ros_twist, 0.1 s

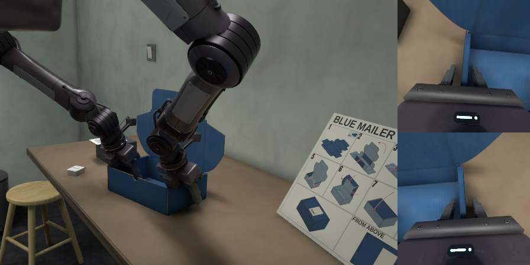R 489 -94 25, 50 1 -86, 2 -100 0, 40. L 485 141 25, 51 1 -86, 2 -100 0, 40. Base. Camera -223 -714 427, 74 63 -23, 65 -76 4

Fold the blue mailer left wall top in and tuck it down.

right_twist: {linear: {x: -0.012, y: -0.003, z: 0.105}, angular: {x: 0.00, y: 0.00, z: 0.00}}
right_gripper: {position: 0.040}
left_twist: {linear: {x: 0.002, y: 0.003, z: 0.075}, angular: {x: 0.00, y: 0.00, z: 0.00}}
left_gripper: {position: 0.040}
cmd_vel: {linear: {x: 0.000, y: 0.000}, angular: {z: 0.00}}
